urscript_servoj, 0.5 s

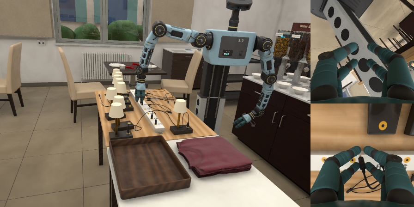R joints 4 107 -103 94 41 14 -144, 9 -610 897, 0 -5 -100, -98 -18 0, 3, tips 18 -10 132, 19 10 131, -19 12 132, -19 -12 132. L joints -5 34 -98 34 7 50 -146, -27 223 668, -10 -77 -63, 66 -53 53, 17, tips 19 17 131, 19 -17 131, -19 -16 131, -19 17 131. Torso joints 861. Base. Camera 1550 -751 1465, -92 16 -36, 14 99 7
servoj([0.0713, 1.8756, -1.8044, 1.6483, 0.7182, 0.2411, -2.5178]) # right
rq_move(247) # right
set_thumb([0.018, -0.010, 0.132]) # right
set_index([0.019, 0.010, 0.131]) # right
set_middle([-0.019, 0.012, 0.132]) # right
set_ring([-0.019, -0.012, 0.132]) # right
servoj([-0.0939, 0.5854, -1.7071, 0.5875, 0.1251, 0.8768, -2.5501]) # left
rq_move(216) # left
set_thumb([0.019, 0.017, 0.131]) # left
set_index([0.019, -0.017, 0.131]) # left
set_middle([-0.019, -0.016, 0.131]) # left
set_ring([-0.019, 0.017, 0.131]) # left
set_torso([0.861])
set_base([0.000, 0.000, 0.0000])

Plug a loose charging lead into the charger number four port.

servoj([-0.5819, 1.9090, -1.1948, 1.6037, 0.1670, 0.4978, -1.8054]) # right
rq_move(246) # right
set_thumb([0.018, -0.010, 0.131]) # right
set_index([0.019, 0.011, 0.131]) # right
set_middle([-0.019, -0.001, 0.126]) # right
set_ring([-0.019, 0.000, 0.127]) # right
servoj([-0.0939, 0.5865, -1.7070, 0.5900, 0.1252, 0.8748, -2.5502]) # left
rq_move(215) # left
set_thumb([0.019, 0.016, 0.131]) # left
set_middle([-0.019, -0.017, 0.131]) # left
set_base([0.000, 0.000, 0.0002])
